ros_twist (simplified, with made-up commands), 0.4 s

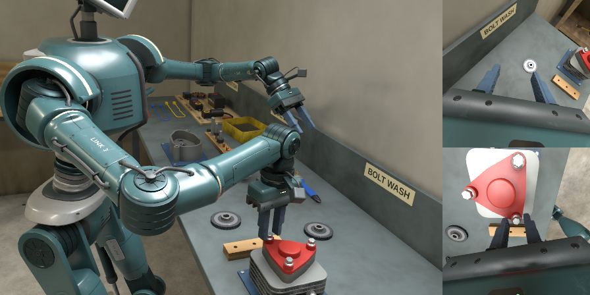R 492 -148 127, -1 0 -100, -72 -69 0, 28. L 556 216 249, 61 -36 -71, -51 -86 -1, 60. Base. Camera 494 -891 606, -15 92 -37, 98 17 5

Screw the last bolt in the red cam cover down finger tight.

right_twist: {linear: {x: 0.002, y: 0.003, z: 0.045}, angular: {x: -0.08, y: -0.25, z: 0.20}}
right_gripper: {position: 0.028}
left_twist: {linear: {x: 0.000, y: 0.000, z: 0.000}, angular: {x: 0.00, y: 0.00, z: 0.00}}
left_gripper: {position: 0.060}
cmd_vel: {linear: {x: 0.000, y: 0.000}, angular: {z: 0.000}}
